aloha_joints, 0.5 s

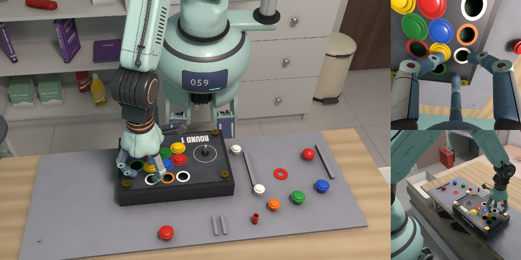R joints 19 36 102 4 37 -5, 459 -169 868, -2 0 -100, 95 -30 -1, 45, tips 0 -30 149, 26 15 147, -26 15 147. Torso joints 282. Base. Camera 1059 -87 1583, -71 4 -70, 5 100 1
[0.335, 0.623, 1.772, 0.064, 0.639, -0.082, 0.31, 0.000, -0.030, 0.149, 0.026, 0.015, 0.147, -0.026, 0.015, 0.147, 0.282, 0.000, 0.000, 0.000]

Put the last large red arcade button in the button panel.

[0.220, 0.818, 1.382, 0.034, 0.807, 0.071, 0.31, 0.000, -0.030, 0.147, 0.026, 0.015, 0.147, -0.026, 0.015, 0.146, 0.283, 0.000, 0.000, 0.000]
